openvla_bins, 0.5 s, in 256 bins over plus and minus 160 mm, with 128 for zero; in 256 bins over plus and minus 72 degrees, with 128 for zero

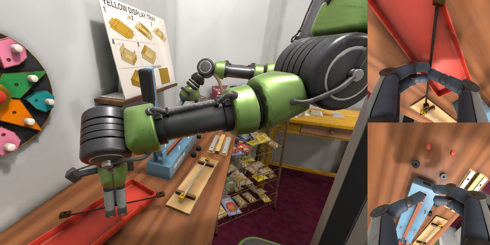R 26 -19 848, 0 94 35, 99 -5 14, 14, tips 0 -16 130, 12 15 130, -12 15 131. L -158 199 428, -7 92 39, -34 -39 86, 0, tips 0 6 128, 12 -6 130, -12 -6 130. Base. Camera 382, 2 -94 -35

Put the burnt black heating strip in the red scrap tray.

128 128 128 128 128 128 28 128 128 128 128 128 128 128 128 128 101 130 125 131 93 114 0 128 128 128 128 128 128 128 128 128 128 128 128
